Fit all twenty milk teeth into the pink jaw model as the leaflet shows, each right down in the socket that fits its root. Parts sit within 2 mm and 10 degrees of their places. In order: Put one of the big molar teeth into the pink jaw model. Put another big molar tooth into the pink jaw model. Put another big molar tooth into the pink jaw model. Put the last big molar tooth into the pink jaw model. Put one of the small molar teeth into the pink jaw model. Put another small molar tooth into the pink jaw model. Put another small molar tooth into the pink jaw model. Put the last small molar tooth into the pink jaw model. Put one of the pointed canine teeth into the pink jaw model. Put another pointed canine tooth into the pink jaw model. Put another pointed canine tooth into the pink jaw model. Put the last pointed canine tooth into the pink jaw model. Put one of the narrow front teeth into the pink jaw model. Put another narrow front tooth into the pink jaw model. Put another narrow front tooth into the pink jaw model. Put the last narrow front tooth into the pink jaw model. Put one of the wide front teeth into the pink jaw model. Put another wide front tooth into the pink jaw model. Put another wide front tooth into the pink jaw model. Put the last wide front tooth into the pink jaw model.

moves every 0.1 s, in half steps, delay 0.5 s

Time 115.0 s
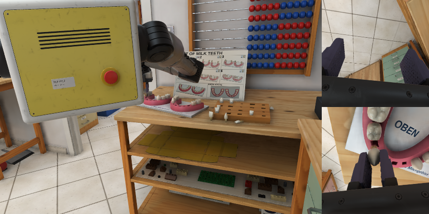C519 R471584571501600500600499493018e531547517 L398515512500600500593500536094e330480469

R500508500
hold
hold
R500502500500500500510
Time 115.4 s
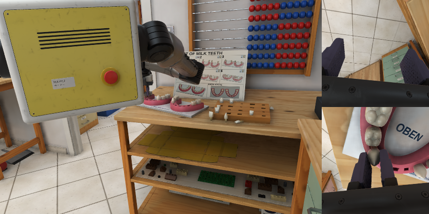C519 R471589571500600501600500493018e531549516 L398515512500600500593500536094e330480469

hold
hold
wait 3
R500488500
R500466500
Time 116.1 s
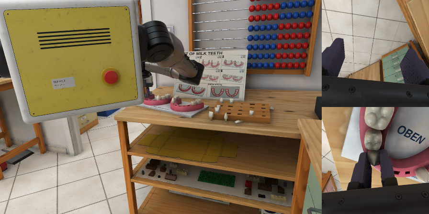C519 R471590571500600501600500493018e531549516 L398515512500600500593500536094e330480469

R500454500
R500460500
R508474498500506500505
R524488492500514500500
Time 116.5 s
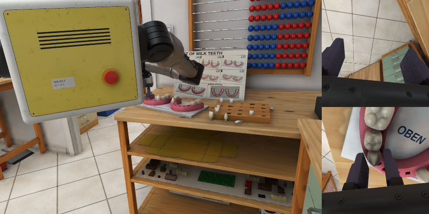C519 R471590571500600501600500493028e531549516 L398515512500600500593500536094e330480469

R554498483500528500500
R590502473500546500500
R617500464500562500500
R633500458499572502500
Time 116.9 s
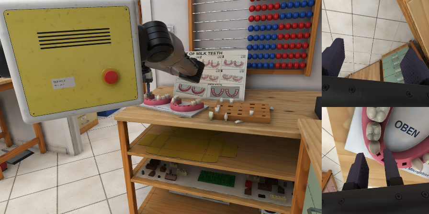C519 R471582571500600501600500492028e532546517 L398515513500600500593500536094e330480469

R638500457497576501500
R641500457497576501500
R641500457500576500500
R641500457500576500500
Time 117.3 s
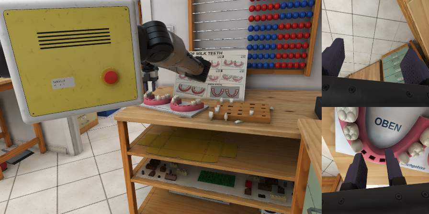C519 R484582567500600501594500467033e546545509 L398515512500600500593500536094e330480469

R641500457500576500500
R640500458499576502500
R640504458499576502500
R640510458500576500500e515390459
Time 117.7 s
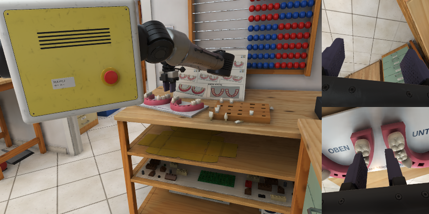C519 R513582557500600500564500423033e568532492 L398515512500600500593500536094e330480469

R626518461500568500500e507426468
R603522467500556500500
R570520477498538499500
R535514490500520500500
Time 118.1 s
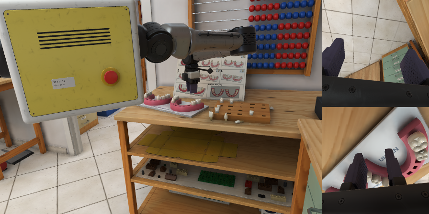C519 R542582548500600500514500401033e579505479 L398515512500600500593500536094e330480469

R512510496500508500500
hold
hold
hold
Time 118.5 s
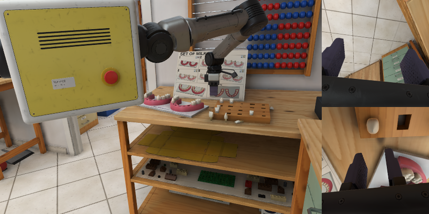C519 R567586540500600500468500405033e579493474 L398515512500600500593500536094e330480469

R502512501
R502526501498498499500
R500534500
R500530500
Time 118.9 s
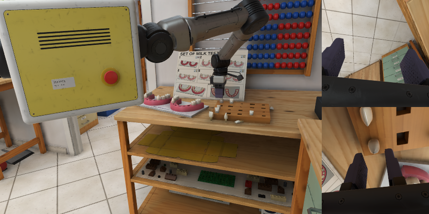C519 R570587539500600500463500407033e579493473 L398515512500600500593500536094e330480469

R500522500
R500512500
hold
R500502500
R500500500500500500478
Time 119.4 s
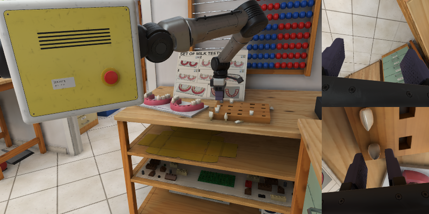C519 R570592539500600499463500407033e579498475 L398515512500600500593500536094e330480469

hold
R500500500
hold
hold
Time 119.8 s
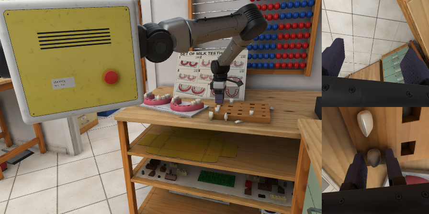C519 R570595539500600500463500407033e579499475 L398515512500600500593500536094e330480469

hold
hold
hold
R500500500500500500492
hold
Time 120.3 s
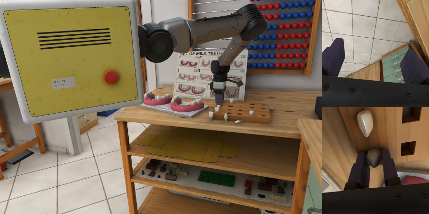C519 R570595539500600500463500407019e579499475 L398515512500600500593500536094e330480469

hold
R500478500
R500452500
R502422501
R500408500500498500500
R486422496500494500500
R466452487500486500500
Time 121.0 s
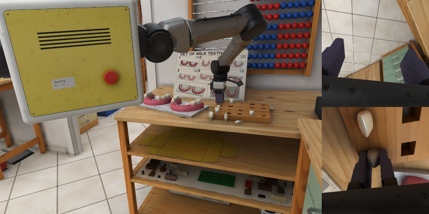C519 R570594539500600499463500407018e579498475 L398515512500600500593500536094e330480469

R430480475499474502500
R402492467499462502500
R381500460500456500500
R373504457500452500500
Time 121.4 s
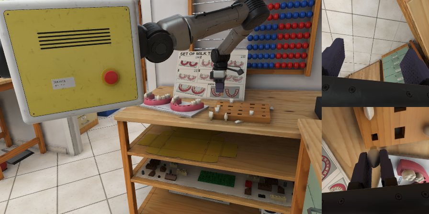C519 R569577539501600500465500406018e579487471 L398515512500600500593500536094e330480469

R376512456499452502500
R388522459499456502500
R418534472500468500500
R449542483500480500500
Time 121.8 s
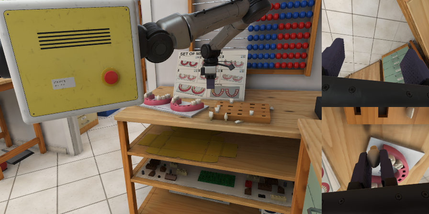C519 R550574533501600500489500401018e579484470 L398515512500600500593500536094e330480469

R477536492
R492524497
R500512500
hold
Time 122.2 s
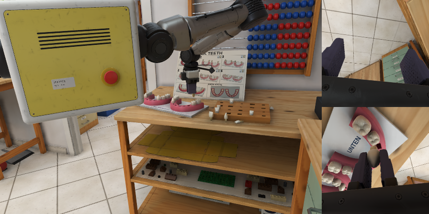C519 R528578525501600500519500402018e579493475 L398515512500600500593500536094e330480469

hold
hold
hold
hold
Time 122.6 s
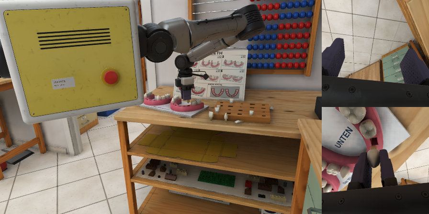C519 R525584524500600500523500403018e579499477 L398515512500600500593500536094e330480469

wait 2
R503510499500498500500
R503520499
R501528498
R500528500
R500526500
R500520500
R500512500
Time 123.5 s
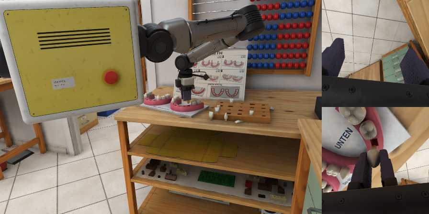C519 R525585524501600500523500403018e579500477 L398515512500600500593500536094e330480469

hold
hold
hold
R500500500500500500511
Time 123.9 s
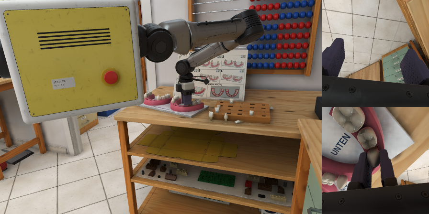C519 R525591524501600500523500403018e579504478 L398515512500600500593500536094e330480469

hold
hold
hold
hold
hold
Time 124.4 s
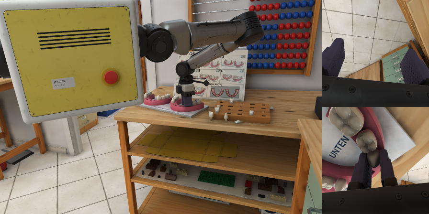C519 R525592524501600500523500403018e579505478 L398515512500600500593500536094e330480469

R498488499
R500468500
R503442499501498498500
R505422496498496499500
R518428483498486499500
R538456465500472500500
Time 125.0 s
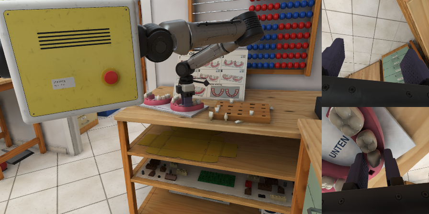C519 R525591524501600500523500403029e579504478 L398515512500600500593500536094e330480469

R562484443500456500500
R582496423499440502500
R596504412499428502500
R601514409499426502500
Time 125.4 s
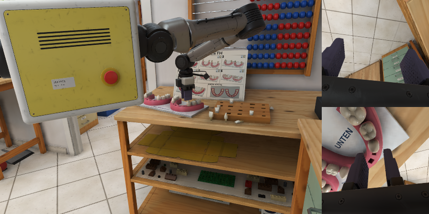C519 R526579524501600500526500403029e579491474 L398515512500600500593500536094e330480469

R597534411499428502500
R591558416500432500500
R574566431500442500500
R550554454500460500500
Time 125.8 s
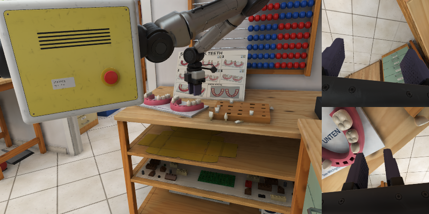C519 R540575511501600500558500418029e575470463 L398515512500600500593500536094e330480469

R528532475498478499500
R511514491
hold
R500500500
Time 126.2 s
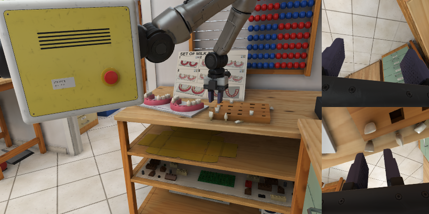C519 R559584492500600500590500456029e574465459 L398515512500600500593500536094e330480469

hold
R500506500
R500518500
R500526500500502500500
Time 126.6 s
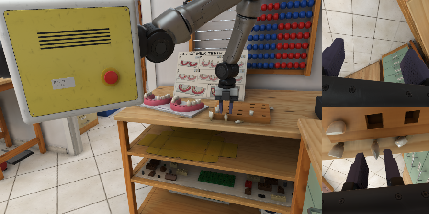C519 R564590488500600500595500470029e575467460 L398515512500600500593500536094e330480469

R500526500
R500522500
R500514500
R500508500
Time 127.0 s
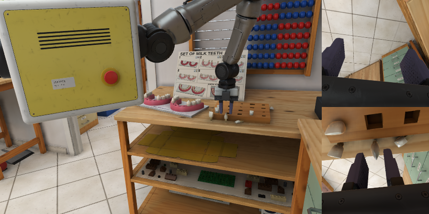C519 R564591488500600500595500469029e575469461 L398515512500600500593500536094e330480469

hold
hold
hold
R500500500500500500480
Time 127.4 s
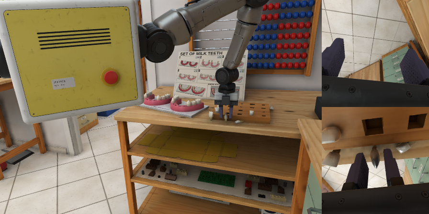C519 R564596488500600500595500469029e577473462 L398515512500600500593500536094e330480469

hold
hold
hold
hold
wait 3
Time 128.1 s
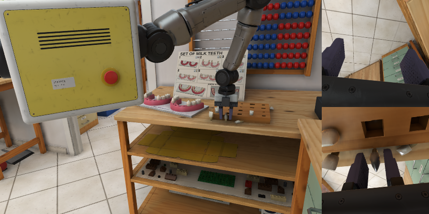C519 R564597488500600500595500469028e577474462 L398515512500600500593500536094e330480469

R500500500500500500494
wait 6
R500478500e494482487
R500456500500502500500
R504448505500512500500
R506456513500526500500
R510472528500552500500
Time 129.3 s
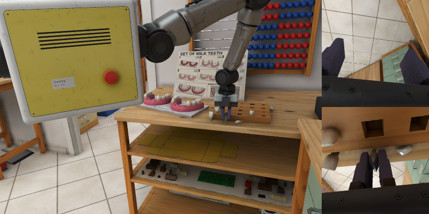C519 R564597488500600500595500469014e577474462 L398515512500600500593500536094e330480469

R514490540500578500500
R516500549500594500500
R518500553500602500500
R520500554500604500500
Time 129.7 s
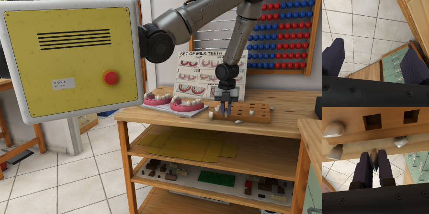C519 R565588488500600500593500463014e574466459 L398515512500600500593500536094e330480469

R520504554501604498500
R519508551501598498500
R516510544500590500500
R511508534502566501500
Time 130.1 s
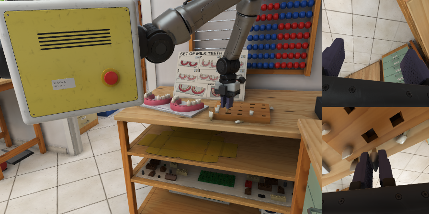C519 R568586497500600500558500418014e575468460 L398515512500600500593500536094e330480469

R508506520500542500500
R503502509500520500500
hold
hold
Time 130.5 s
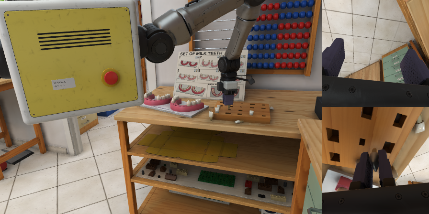C519 R572587507500600500489500401014e576472464 L398515512500600500593500536094e330480469

hold
hold
R501510498501500498500
R503520499501502498500
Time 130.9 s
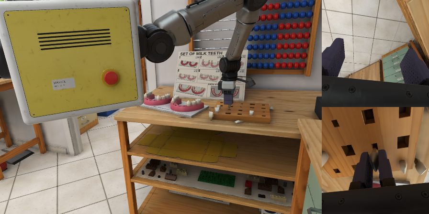C519 R573588511500600500462500407014e576474466 L398515512500600500593500536094e330480469

R501526498
R500524500
R500522500
R500518500
hold
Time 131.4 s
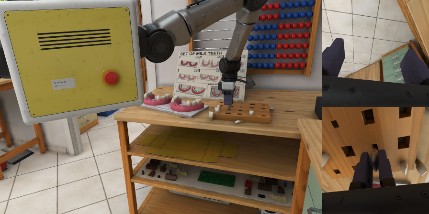C519 R573590511500600501462501407014e576475467 L398515512500600500593500536094e330480469

hold
hold
R500502500500500500510
hold
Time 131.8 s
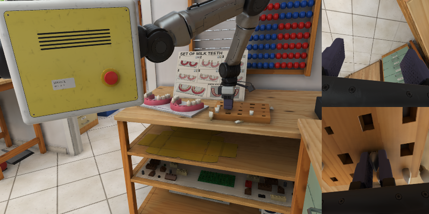C519 R573595511500600501462501408014e577478469 L398515512500600500593500536094e330480469

hold
hold
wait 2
R500488500
R500466500
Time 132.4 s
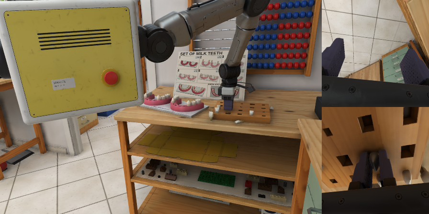C519 R573595511500600501462501408024e577479469 L398515512500600500593500536094e330480469

R503452499
R505450496
R517464482500500500503
R534482460
R554502437
